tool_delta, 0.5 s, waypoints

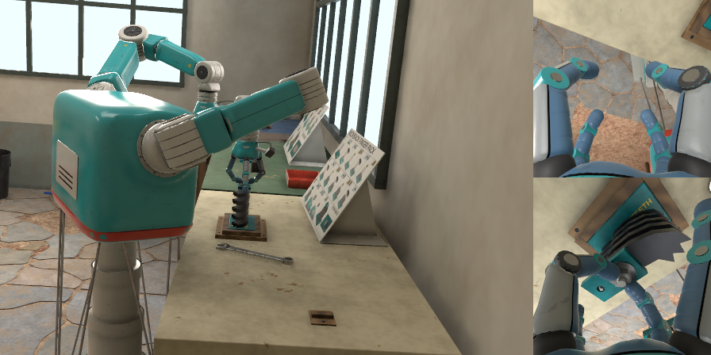R -29 412 1629, 1 100 1, -100 1 -5, 13, tips 0 -13 111, 83 0 118, 0 14 111, -77 0 121. L -166 339 1821, -1 100 -1, 92 1 -38, 64, tips 0 39 123, 38 0 123, 0 -39 123, -39 0 123. Base. Camera 549, 2 23 97, 100 -8 0

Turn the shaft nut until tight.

R499499501500500528487t500516486i494500503m500475477r502500501 L500500500t500500500i500500500m500500500r500500500 B500500500
